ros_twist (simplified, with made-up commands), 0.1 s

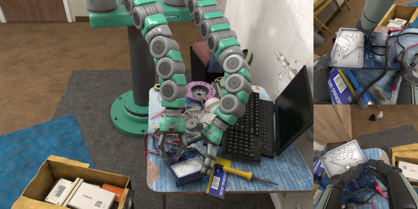R 917 -13 85, 56 -13 -82, -24 -97 -1, 9, tips 0 -14 145, 12 13 147, -12 13 147. L 915 74 51, 32 -63 -71, -95 -17 -27, 126, tips 0 86 139, 12 -82 142, -12 -83 141. Camera 1451 -160 808, -75 13 -65, 18 98 -1

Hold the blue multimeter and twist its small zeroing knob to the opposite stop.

right_twist: {linear: {x: 0.011, y: -0.001, z: -0.035}, angular: {x: 0.00, y: 0.00, z: 0.00}}
right_gripper: {position: 0.001}
right_thumb: {thumb_x: 0.000, thumb_y: 0.021, thumb_z: 0.000}
right_index: {index_x: 0.000, index_y: -0.019, index_z: 0.001}
right_middle: {middle_x: 0.000, middle_y: -0.019, middle_z: 0.001}
left_twist: {linear: {x: 0.000, y: 0.000, z: 0.000}, angular: {x: 0.00, y: 0.00, z: 0.00}}
left_gripper: {position: 0.126}
left_thumb: {thumb_x: 0.000, thumb_y: 0.000, thumb_z: 0.000}
left_index: {index_x: 0.000, index_y: 0.000, index_z: 0.000}
left_middle: {middle_x: 0.000, middle_y: 0.000, middle_z: 0.000}
